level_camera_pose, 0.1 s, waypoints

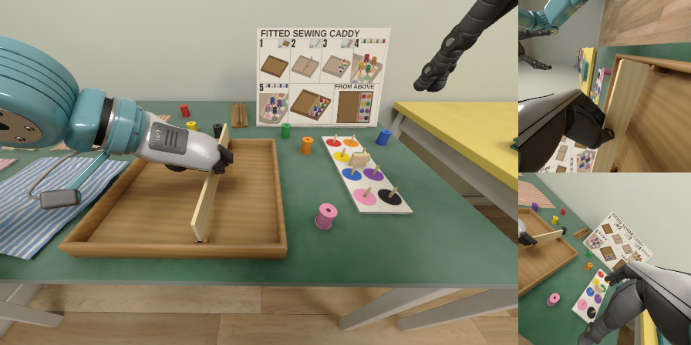R 187 50 149, 0 100 0, 0 0 100, 96, tips 15 -12 123, 21 106 124, 4 106 125. L -85 211 245, 9 81 58, -100 5 8, 0, tips 13 -38 123, 18 -53 125, 4 -53 125. Base. Head 0 42. Camera 1070, 0 67 74, 100 0 0
R547512287500600500500500600096t500500500i500500500m500500500 L479553311509581558400505508000t500500500i500500500m500500500 B500500500 E500500

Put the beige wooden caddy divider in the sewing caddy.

L479554311509581558400505508000t498477490i501515493m501510494 E500502
